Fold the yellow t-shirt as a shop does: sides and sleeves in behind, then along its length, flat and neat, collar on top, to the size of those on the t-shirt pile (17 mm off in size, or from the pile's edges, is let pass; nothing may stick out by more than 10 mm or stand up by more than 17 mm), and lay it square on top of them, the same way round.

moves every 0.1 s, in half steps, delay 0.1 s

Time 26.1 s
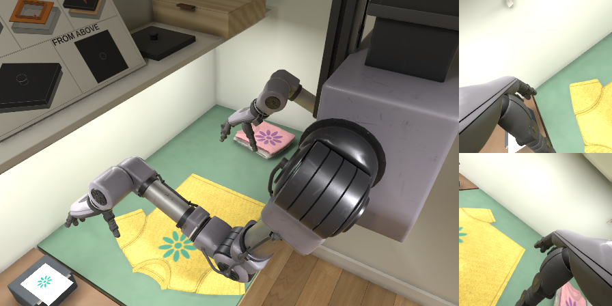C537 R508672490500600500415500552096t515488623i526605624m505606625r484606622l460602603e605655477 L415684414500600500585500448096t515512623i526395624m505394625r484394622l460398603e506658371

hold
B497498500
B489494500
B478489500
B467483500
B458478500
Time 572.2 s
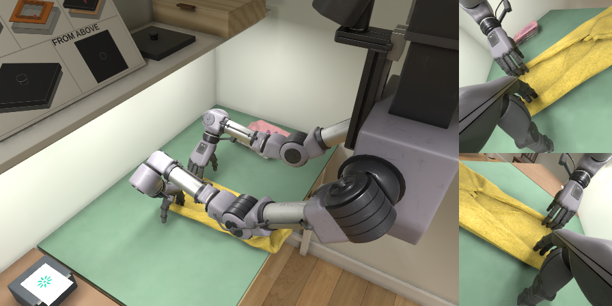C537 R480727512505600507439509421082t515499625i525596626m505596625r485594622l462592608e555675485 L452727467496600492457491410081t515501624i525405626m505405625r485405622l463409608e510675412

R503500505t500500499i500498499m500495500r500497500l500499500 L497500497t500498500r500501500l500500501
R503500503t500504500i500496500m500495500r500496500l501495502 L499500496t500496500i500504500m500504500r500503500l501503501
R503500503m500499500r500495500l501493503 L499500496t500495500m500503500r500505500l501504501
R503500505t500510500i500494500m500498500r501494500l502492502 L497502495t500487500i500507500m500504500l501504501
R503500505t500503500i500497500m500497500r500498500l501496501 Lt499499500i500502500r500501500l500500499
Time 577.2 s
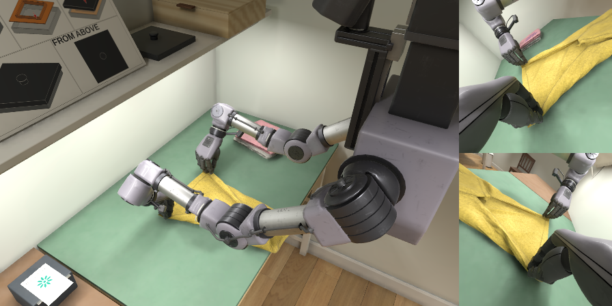C537 R483726518499600499439498421000t515539625i521550626m505548626r489547621l472548609e559677492 L449726462501600501457501410000t515458626i521447626m505451627r489453622l472452609e506676406

Rt501510496i500494498m500497498 Lt501484495i499507497m500505497
Rt503522491i499488495m500493496 Lt503475490i499512495m500508496
Rt504532485i499482492m500490495 Lt505466484i499517492m500511494
Rt505533484i498481491m500490495 Lt505467484i499518492
hold
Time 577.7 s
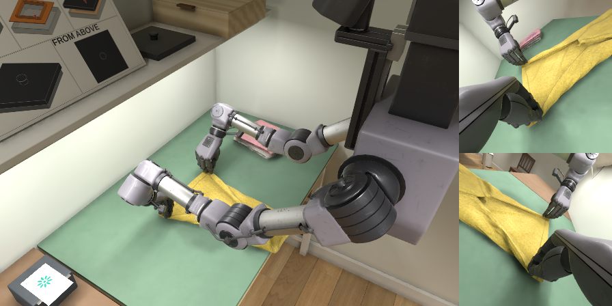C537 R483726518499600499439498421000t514543625i521550625m505548626r489547621l472548609e559677492 L449726462501600501457501410000t514454625i521448626m505451627r489453622l472452609e506676406

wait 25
R499498498 L499498502
Rt505527488i499484493m500492495 Lt504474488i499516493m500509495
Rt503513494i500496498m500499498r500504500l499504500 L501498502t502488495i499508497m500502498r500497500l499496501
Rt502497499i500505500m500507499r499509501l498508500 Lt501506499i500496500m500495499r499491500l499494500
Rt501489500i501509500m500509500r499513500l498511501 Lt501509500i501492500m500494498r499485502l498491500
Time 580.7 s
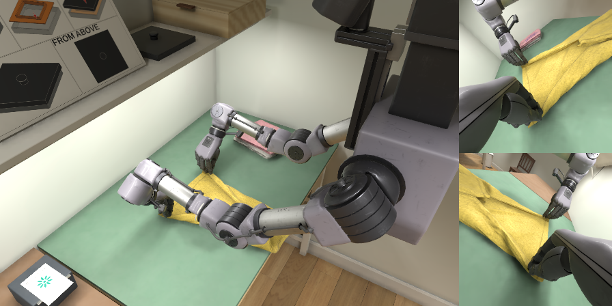C537 R483725518499600499439498421000t514544624i521552626m505550626r489551621l471551609e559677492 L449725462501600501457501410000t514455625i521447626m505449626r489450622l471449609e507676406

Rt501488500i501510500m500511500r499509500l497512501 Lt501513500i501491500m500492500r499490500l498490500
Ri501508500m500509500r499508500l498508500 Li501493499m500490500r499493499
Rt500495500 Lt500507500m500493500l499493500
hold
hold
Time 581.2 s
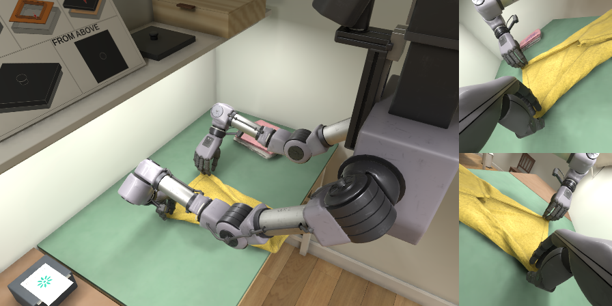C537 R483725518499600499439498421016t515532624i522562626m505562625r488563622l469563609e559677492 L449725462501600501457501410016t515468624i522438625m505438625r488438621l469437609e507676406

hold
Rt500498500i500502500m500501500r500501500l500502500 Lt500502500i500498500m500498500r500498500l500498500
Rt500496500i500504500m500504500r500504500l499504500 Lt500504500i500496500m500496500r500496500l499496500
hold
hold
Lt500502500m500499500r500498500
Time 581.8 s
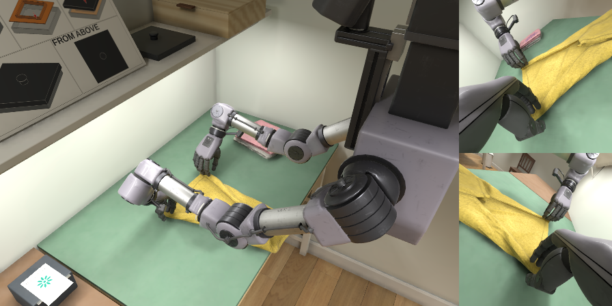C537 R483725518499600499439498421023t515528624i522566626m505566625r487567622l468567609e559677492 L449725462501600501457501410023t515472624i522434625m505434625r488434621l468433609e507676406

Rt500496500i500504500m500504500r500504500l499504500 Lt500505500i500496500m500496500r500495500l499496500
Rm500504500 Lm500496500
Rt500496500 L500502500
Lt500501500
Ri500501500
hold
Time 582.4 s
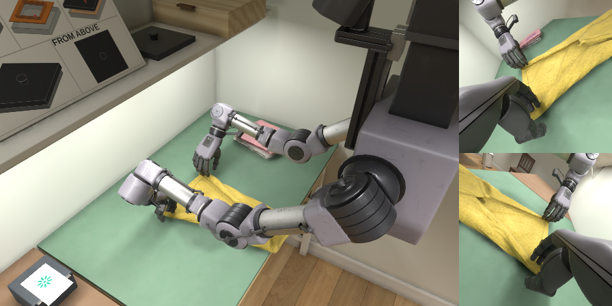C537 R483725518499600499439498421032t515523624i523570626m505570625r487570622l467571609e559677492 L449726462501600501457501410032t515477624i523430625m505430625r487429621l467429609e507676406

R500502500
hold
R500502500 L500502500
hold
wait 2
R495498494t500497500i500503500m500503500r500503500l499503500 L503498505t500503500i500497500m500497500r500497500l499497500
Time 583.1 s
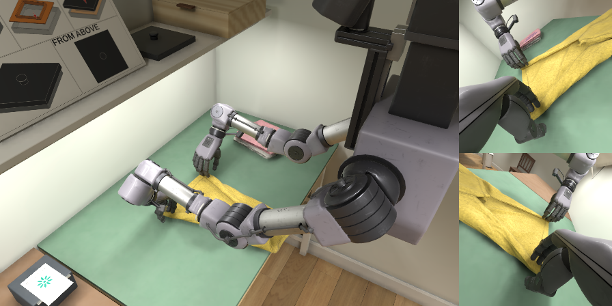C537 R483726518499600499439498421032t515523624i523570626m505570625r487570622l467571609e559677492 L449726462501600501457501410032t515477624i523430625m505430625r487429621l467429609e506676406

R493496488t500498500i500502500m500502500r500502500l500502500 L507496511t500502500i500498500m500498500r500498500l500498500
R493498488t500495500i500505500m500505500r500505500l499505500 L507498512t500505500i500495500m500495500r500495500l499495500
R495506490t500499500i500501500m500501500r500501500l500501500 L507504511t500502500i500498500m500498500r500499500l500499500
R494510492t500496500i500504500m500504500r500504500l499504500 L504510507t500504500i500496500m500496500r500496500l499496500
R495512494t500497500m500503500r500503500 L503514505t500503500i500497500m500497500
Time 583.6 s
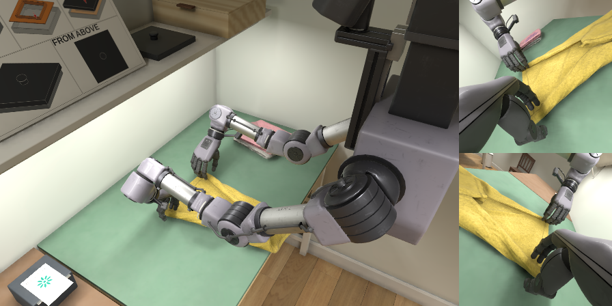C537 R481726515499600499439498421040t515520624i523574626m505574625r487574622l466575609e558677491 L450726464501600501457501410040t515480624i523426625m505426625r487425621l466425609e507676407

R499512498 L501512502
R500510500t500500501i500499500m500499500r500499500l500499500 L502510501t500499500i500501500m500501500r500501500l500501500
R501506502t500501500r500499500l500499500 L501506498t500499500
R503502503t500502500i500498500r500498500l500498500 L497502497t500498500i500501500l501503500
R503500505t500503500i500498500r500496500l501496500 L495500496r500503500l501503500
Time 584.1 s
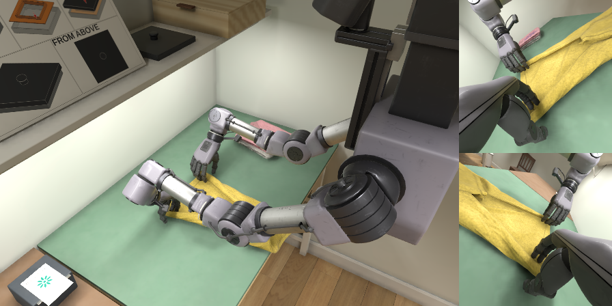C537 R481729515499600499439498421042t515518624i523575626m505575625r487576622l466576609e558677490 L450729465501600501457501410042t515482624i523425625m505425625r487424621l466424609e507676408

Rt500507499i500496499m500499499r501494500l501494500 L497500497t500494499i500502500m500501500r500505500l501505500
R501498504t500502500i500497500m500497500r500497500l500498500 L497500495t500499500i500501500r500501500l500502500
R503498505t500503500i500497500m500498500r500497500l501497500 L497498495t500497500i500504500m500505500r500502500l501503500
R503500505t501511498i500494499m500496500r500497500l501497500 L497498495t500497500i500504500r500503500
R503500505t500502500i500498500m500498500 Lm500505500r500504500l501504500
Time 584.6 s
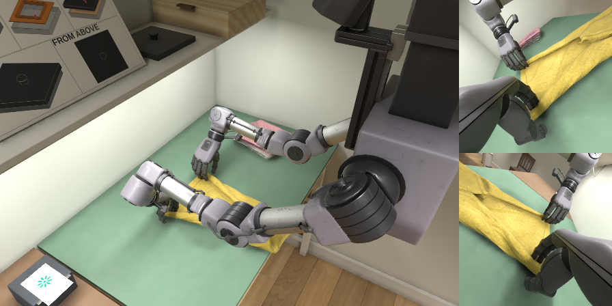C537 R482728516499600499439498421034t515523624i523571625m505573625r487571622l467571609e558677491 L450728464500600501457501410036t515479624i523427625m505428625r487427621l467428609e507676407

Rt500502500i500497500m500495500 L497500497502500499500t500496500i500504500m500504500r500504500
R503498505498500501500t500502500i500498500m500499500r500496500l501497500 L497500495t500498500i500501500m500501500r500504500l501504500
Rt501513497i499493498m500497499l501497500 L495498494502500499500t501489498i500505499m500503499r500504500l501503500
R503500505498500501500t500500501i500498500m500498500 L497498497502500499500t500500501i500501500m500503500r500502500
R503500505497500503500t500500501i500498501m500496500r500498500l500498500 L497498497502500499500t500498500i500503500m500505500r500503500l501502500
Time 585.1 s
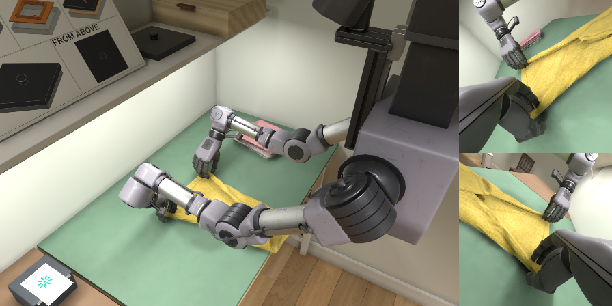C537 R482728517498600497439497421018t516534623i522565624m505569625r488565622l468566609e559677492 L449728463501600503457503410023t515470623i522432625m505433625r488434621l468433609e506676406

R503500505t499498502i500499501r500497500l501497500 L497500495502500499500t499500501i500502501r500504500l501503500
R505500506498500501500i500496500m500496500r500496500l501496500 L497500495504500499500t500496500i500503500m500505500r500504500l501504500
R503500505496500501500t500504500i500495500m500496500r500496500l501496500 L495500494504500499500i500504500m500505500r500504500l501504500
R503500505498500501500t500505500i500496500m500496500r500495500l501495500 L497500495502500499500t500496500i500505500m500505500r500504500l501504500
R501500504t500505500i500496500m500496500r500495500l501495500 L497502497t500496500m500505500r500504500l501504500
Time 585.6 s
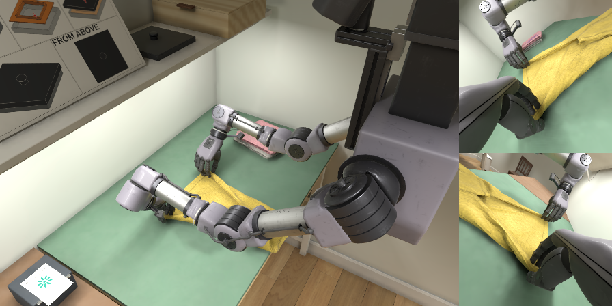C537 R483728519496600495439493421014t515533624i522561625m505563625r488561622l469562609e560677494 L448728461502600506457507410015t515468624i522436625m505440625r488439621l469438609e505676404

Rt500504500i500495500m500496500r501494500l501495500 L499502498i500504500m500505500r500504500l501504500
R501500502t500505500i500495500m500496500r501494500l501495500 Lt500496500i500505500m500505500r500504500l501504500
Rt500505500i499495500m500496500r501494500l501495500 Lt500496500i500505500m500505500r500505500l501504500
Rt500505500i499494500m500495500r501494500l501495500 L500500500t500496500i500505500m500505500r500505500l501504500
Rt500506500i499494500m500495500r501494500l501494500 Lt500496500i499505500m500505500r500505500l501505500
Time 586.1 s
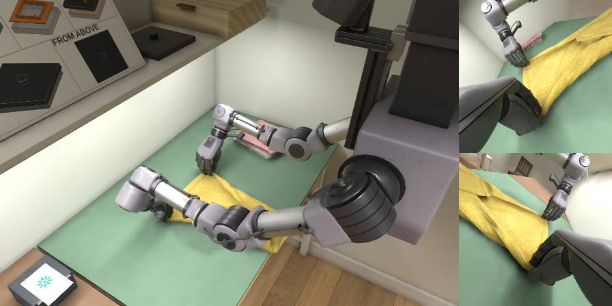C537 R483728519496600495439493421002t515540625i521555626m505557625r489552622l470554609e560677495 L448728461503600506457507410003t515463624i521443625m505447625r489445622l470444609e505676404

Rt500507500i499493499m500495500l501495500 Lt500496500i499506500m500505500r500505500l501505500
Ri499493498m500495500 Lt500495500i499506500m500505500r500505500l501505500
Rt500505498i500495498m500494499 Lt500493499i499507498
Rm500493499 Lm500503498
Rt501516495i499491497m500496498 Lt502483494i499509497m500507496r500501500
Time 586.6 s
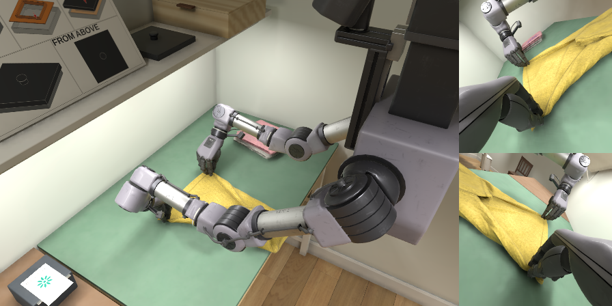C537 R483728519496600495439493421000t514539626i521553626m505552627r489547622l472548610e560677495 L448728461503600506457507410000t514463626i521451625m505450627r489452622l472451609e505676404

Rt503528491i499486495m500494496 Lt504471488i499513494m500510494
Rt505538484i498481492m500492494 Lt505465484i499513494m500512494
Rt505538483i498480491m500490494 Li499514493
Ri498479491
Lm500513493
hold
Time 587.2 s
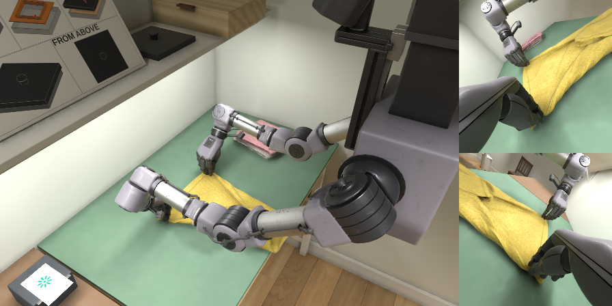C537 R483728519496600495439493421000t514543625i521553627m505554627r489547622l472548610e560677495 L448728461503600506457507410000t514460625i520453624m505449627r489453622l472451609e505676404

R500498500t505534484i498480491 L500498500t505469485i499514493m500512493
R501494498t503522491i499487495m500493496r500503500l499504500 L502494501t503479491i500506497m500507495r500497500l499497500
R499488496t502509496i499493497m500494497l499503500 L504488501t502490497i500500499m500503497r500496500
R497484495t501497499i500503500m500500499r499507500l500502499 L505484504t501502499i501493500m500497498r499493500l498493500
R495484494t501500499i500497499m500497499r500503500l500502500 L503484505t501500499i500497500m500500498r500496500l499497500
R494486492t502498498i500501498m500500499r500505500l499504500 L503486509t501504499i500495500m500497498r500495500l499495500
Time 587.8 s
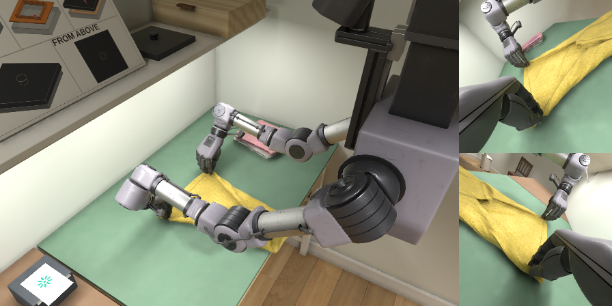C537 R483726518496600495439493421000t514541625i521554626m505554626r489550622l471551609e560677494 L448726461503600506457507410000t514459625i521449625m505447627r489449622l471448609e505677404

R493488488i500499498r500502500 L507488511t501502501i500497501m500498500
R493490488t501496498i500504498m500504499r500505500l499505500 L509490513t500505500i501494500m500495500r500495500l499495500
R495494490t501498499i500502499m500503500r500502500 L507494511i500497500
R494496492498500501500t500495500i500505500m500505500r500505500l499506500 L503496509502500499500t500506500i501494500m500494500r499494500l499494500
R495500494t500496501i500505501m500505501r500504500l499505500 L505500506t500502500i500498500m500498500r500498500l500498500
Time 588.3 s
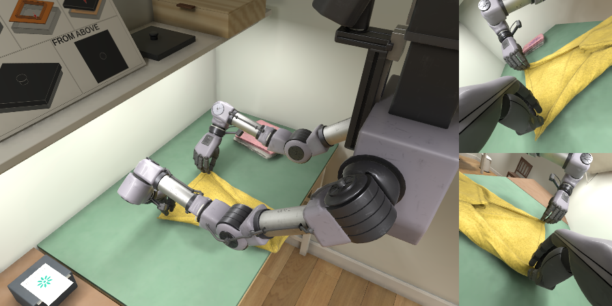C537 R481723516496600495439493421004t515537623i521556624m505556625r488556622l470556609e559677492 L450723464503600506457507410006t515464624i521442625m505443625r488442621l469441609e507676406

R499500498498500501500t499493501i501507501m500508500r499507500l499507500 L503500503502500499500t500504500i500496500m500496500r500496500l499496500
R499500498t500491501i501509501m500509500r499508500l498507500 L501500502t500506500i501494500m500494500r499494500l499494500
Rt500489501i501510501m500511500r499511500l498510500 Lt500509500i501491500m500491500r499491500l498492500
Rt500489500i501511500m500511500r499512500l498510500 Lt500511500i501489500m500489500r499490500l498491500
Rt500491500i501508500m500509500l498509500 Lt500510500i501490500m500490500r499490500l498491500
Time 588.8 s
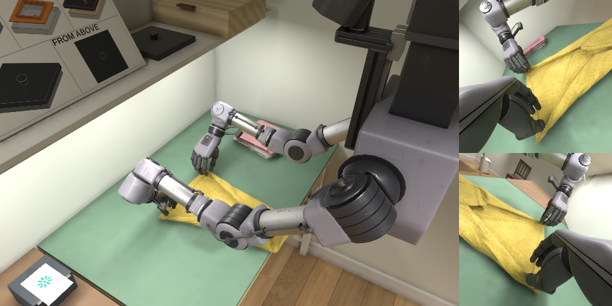C537 R481723515495600493440491421025t515527624i522567625m505567625r487566622l468567609e559677492 L450723465504600508457509410022t515471624i522435625m505435625r488434621l468433609e507676406

Rm500505500 Lt500507500
Ll499496500
Rt499500500m500499500 Lt500501500i500500501m500500501r500501500l500499500
R501502502t500501500m500499500 L500502500r500501500
R501502502500502500500t500502500i500499500r500499500l500499500 L499504498t500499500m500501500l500501500
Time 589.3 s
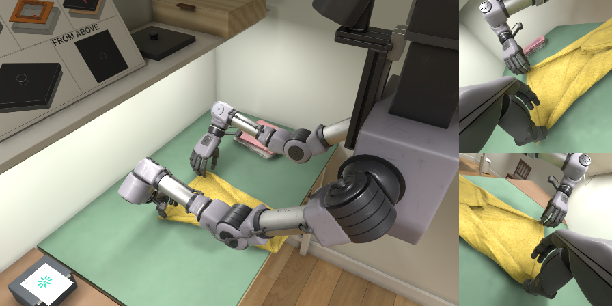C537 R481723515495600493440491421041t515518624i523575625m505575625r487575622l466576609e559677492 L450723465504600508457509410041t515481624i523425626m505425625r487425622l466424609e507676406

R503504505502504499500t500503500 L497506495498498501500i500501499m500501499r500501500
R504508507503504497500t501507499i500496500m500499500r500498500l500498500 L494508492496496501500i500502499m500502499
R503512509503504497500t500501500i500498500m500498500 L496510493496496501500t500498500i500503499m500501500r500502500l500502500
R502512509t500503500i500498500m500499500 L496512493498496501500t500494499i500504500m500502500r500501500
R501514504502502501500t500498500i500501500m500499500l500499500 L497514495t500499500i500500501m500501500
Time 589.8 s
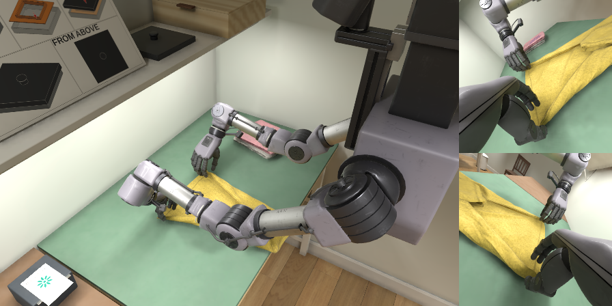C537 R482725517497600495437494423034t515523624i523572625m505573625r487573622l466574609e560677492 L449725463503600505459506409037t515480624i523428625m505427625r487427621l466426609e507677405

R501514502t500498500 L499514498t500497500i500501500
R500514500 L498514499t500502500i500498500
R500514500 L500514500i500499500
R500510500 L500510500t500502500
R500508500 L500506500
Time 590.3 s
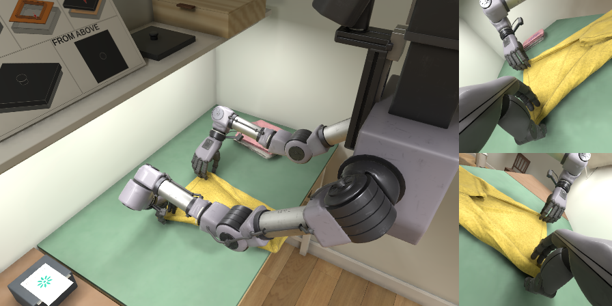C537 R482729517496600496437494423036t515521624i523573625m505573625r487573622l466573609e560678492 L449729463503600505460506408036t515479624i523427626m505428625r487427621l466427609e507677405

L500502500
L500502500
Lt500500501
Ri500499500r500498500l500499500 Li500502500r500501500l500501500
Rt499500500r500496500l501497500 Lr500503500l501503500
Rt500506499i500497499m500499500r500494500l501495500 Lt500494499i500504499m500502500r501506500l501506500
Rt500515497i499493498m500496499 Lt500487497i499507498m500504499r501506500l501506500
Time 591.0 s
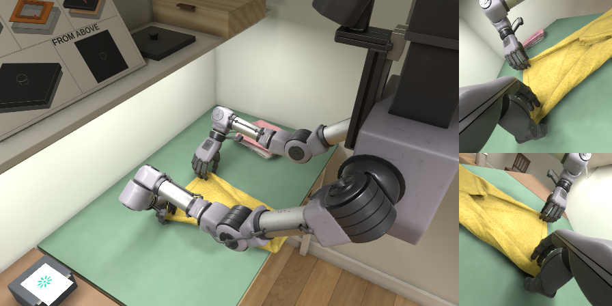C537 R482729517496600496437494423036t516521624i523572625m505573625r487571622l467572609e560677492 L449729463502600505460505408035t516478625i523429626m505428625r487429621l467428609e507677405

Rt501521495i499490498m500495499 Lt501482496i499510498m500505499
R500500500498500501500t502520495i499489498m500494499r500498500l500498500 L500502500502500499500t502479494i499511498m500506499r500503500l501503500
Rt502519493i499488497m500493498r500497500l501497500 Lt502481493i499511497m500507498r500503500l501503500
Ri499491497m500493498r500496500l501495500 Lt501485494i499509497m500507498r500504500l501504500
R500500500499500502500t501509497i499492498m500494499r500495500l501495500 L500500500502500501500t500492497i499507498m500506499r500504500l501504500
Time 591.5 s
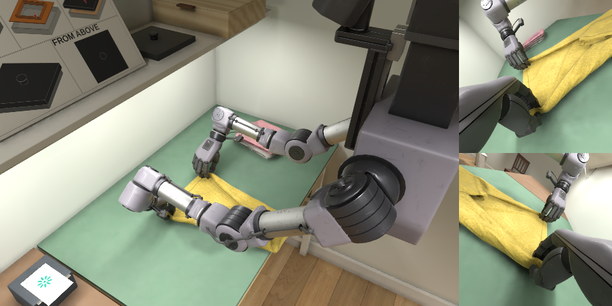C537 R482729517496600495437493423002t517545618i522560623m505564623r488565622l468566609e560677493 L449729463503600506460507409002t517455619i522441623m505437623r488436621l468436609e506677404

R502500501498500501500m500495500l501496500 L500500500502500499500t501494498r500504500
R502500501498500501500t501509497i499491498r500497500l501497500 L501500498502500499500t501492497i499509498m500503500r500503500l501503500
R499500502498500501500t501510496i499490497m500495499r500497500l501497500 L500498500502500499500t501491497i499510498m500503500r500503500l501503500
R500500500498500501500t501512495i499489497m500495499r500497500l501497500 L500500500502500499500t501490496i499511497m500504500r500503500
R500500500497500503500t501513494i499488496m500494498r500497500 L500500500504500499500t502486494i499512496m500505499r500503500l501503500
